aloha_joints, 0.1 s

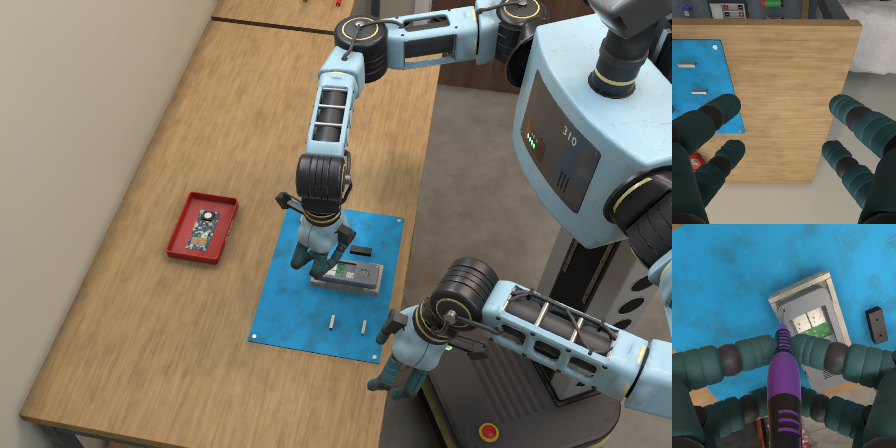R joints 86 19 -88 83 -94 91 27, 493 -33 79, -1 0 -100, -79 -61 1, 3, tips 18 -10 107, 19 9 107, -19 5 109, -19 -5 109. L joints 124 67 -116 118 97 -70 -70, 478 233 178, 31 -17 -94, 49 87 0, 58, tips 19 37 131, 19 -36 131, -19 -37 131, -19 36 131. Torso joints 654. Base. Camera 707 680 1135, -19 -59 -79, -95 31 0
[2.165, 1.166, -2.020, 2.064, 1.690, -1.221, -1.214, 0.52, 0.019, 0.037, 0.131, 0.019, -0.036, 0.131, -0.019, -0.037, 0.131, -0.019, 0.036, 0.131, 1.494, 0.325, -1.528, 1.454, -1.634, 1.586, 0.475, 0.03, 0.018, -0.010, 0.107, 0.019, 0.009, 0.107, -0.019, 0.005, 0.109, -0.019, -0.005, 0.109, 0.654, 0.000, 0.000, 0.000]

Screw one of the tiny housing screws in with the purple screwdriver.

[2.164, 1.165, -2.019, 2.062, 1.691, -1.221, -1.215, 0.52, 0.019, 0.037, 0.132, 0.019, -0.037, 0.131, -0.019, -0.037, 0.131, -0.019, 0.037, 0.131, 1.479, 0.295, -1.512, 1.385, -1.641, 1.583, 1.123, 0.00, 0.017, 0.000, 0.099, 0.027, -0.006, 0.094, -0.019, -0.013, 0.092, -0.019, 0.013, 0.092, 0.653, 0.000, 0.000, 0.000]
